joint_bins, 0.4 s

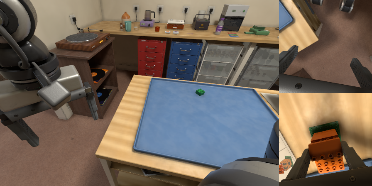R joints 72 127 -100 43 -64 82 54, -105 -759 899, 1 1 -100, -64 77 0, 62. L joints 98 13 -76 105 -78 103 -86, 342 -9 997, 0 0 -100, 0 100 0, 110. Torso joints 339. Base. Camera 112 -47 1224, 65 -43 -62, -55 -84 0

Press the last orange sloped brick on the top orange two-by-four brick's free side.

133 127 121 129 128 124 129 121 128 128 128 128 128 128 128 255 128 128 128 128
